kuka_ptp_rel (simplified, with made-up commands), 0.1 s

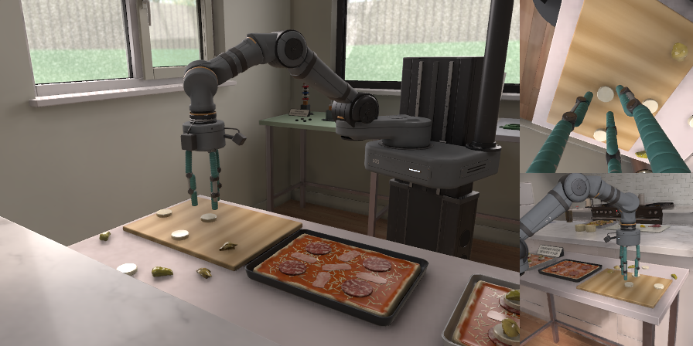R joints 30 -22 46 69 -22 77 -26, 647 -143 68, -1 0 -100, 6 100 0, 55. Torso joints 759. Base. Camera 1102 749 421, -54 -79 -28, -82 57 -2

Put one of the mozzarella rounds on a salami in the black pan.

PTP_REL {A1 0.13, A2 -0.14, A3 0.78, A4 0.45, A5 0.53, A6 -1.53, A7 0.54}
